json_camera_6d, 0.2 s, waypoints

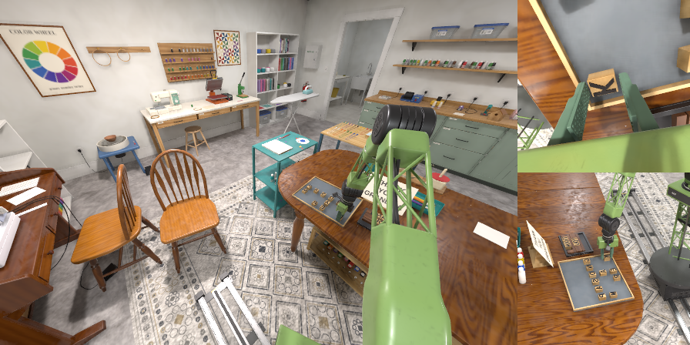R 501 279 1067, 0 81 59, 75 -40 53, 43. Base. Camera 879, 0 -81 -59
{"arm": {"position": [0.501, 0.279, 1.067], "rotation": [-0.665, -0.440, 0.604, 0.747, -0.395, 0.535], "gripper": 0.043}, "base": [0.000, 0.000, 0.000]}

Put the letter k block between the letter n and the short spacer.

{"arm": {"position": [0.501, 0.279, 1.068], "rotation": [-0.664, -0.442, 0.602, 0.747, -0.396, 0.533], "gripper": 0.022}, "base": [0.000, 0.000, 0.000]}
